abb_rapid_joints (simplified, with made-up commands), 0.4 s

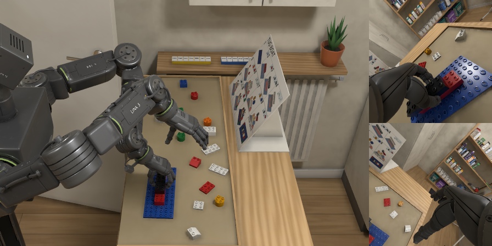R joints 131 19 -110 95 93 -71 75, 537 -10 331, 0 0 -100, 100 0 0, 81, tips 13 -10 103, 18 89 104, 3 90 105, -11 90 102, -24 88 86. L joints 97 36 -120 126 39 -70 104, 459 93 49, 0 0 -100, -100 3 0, 31, tips 12 -15 104, 20 -59 105, 5 -59 104, -9 -36 47, -18 -35 43. Torso joints 724. Base. Camera 529 -952 1172, 0 77 -64, 100 1 1
T_ROB_R: MoveAbsJ [131.2,18.6,-109.8,94.9,92.5,-71.3,75.2], v10, fine, tool0;
T_ROB_R: g_MoveTo 80.6;
T_ROB_R: Set_thumb [12.6,-10.4,103.3];
T_ROB_R: Set_index [17.7,89.0,104.3];
T_ROB_R: Set_middle [3.3,89.6,105.3];
T_ROB_R: Set_ring [-10.5,89.9,102.2];
T_ROB_R: Set_little [-23.7,87.8,85.8];
T_ROB_L: MoveAbsJ [97.4,36.1,-120.4,125.8,39.3,-70.0,104.5], v10, fine, tool0;
T_ROB_L: g_MoveTo 31.0;
T_ROB_L: Set_thumb [12.5,-15.5,104.1];
T_ROB_L: Set_index [20.1,-59.2,104.9];
T_ROB_L: Set_middle [5.4,-58.9,104.5];
T_ROB_L: Set_ring [-8.7,-35.8,47.1];
T_ROB_L: Set_little [-18.2,-35.1,42.7];
Set_torso [723.7];
Set_base [0.0,0.0,0.0];

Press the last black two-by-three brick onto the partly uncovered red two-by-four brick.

T_ROB_R: MoveAbsJ [131.2,18.6,-109.9,95.0,92.4,-71.3,75.3], v10, fine, tool0;
T_ROB_L: MoveAbsJ [102.6,42.8,-119.2,129.4,44.8,-72.0,102.3], v100, fine, tool0;
T_ROB_L: g_MoveTo 50.8;
T_ROB_L: Set_thumb [12.5,-7.4,104.2];
T_ROB_L: Set_index [20.1,-70.5,105.0];
T_ROB_L: Set_middle [5.5,-70.3,104.5];
T_ROB_L: Set_ring [-8.7,-33.7,53.5];
T_ROB_L: Set_little [-18.3,-32.8,48.3];
Set_base [0.2,-0.1,0.0];
